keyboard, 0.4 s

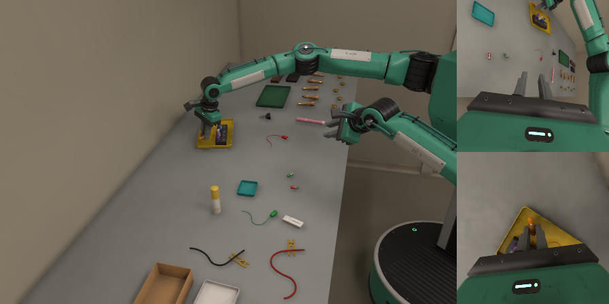R -149 792 1331, -21 98 1, -63 -15 76, 13. L 266 615 1022, -44 59 68, 30 -62 73, 24. Camera 832, -4 55 83, 100 7 0

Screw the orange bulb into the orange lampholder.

R> f14 s2 x13
